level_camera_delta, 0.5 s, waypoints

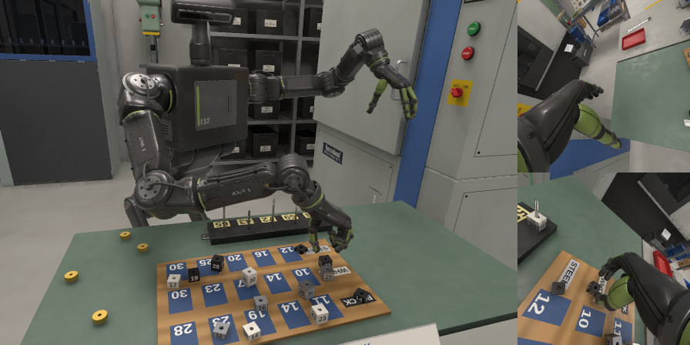R 175 416 647, 0 100 1, 98 0 22, 34, tips 15 23 124, 24 72 125, 6 71 125, -10 41 66, -21 39 60. L 392 144 950, 0 100 0, -72 0 70, 96, tips 15 12 123, 21 -106 124, 4 -106 125, -13 -107 122, -28 -104 102. Base. Camera 480, 1 34 94, 100 -3 0

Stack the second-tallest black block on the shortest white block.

R501514500500500500499t500499500i500500500m500500500r500500500l500500500 L500500500500500500500 B500500500
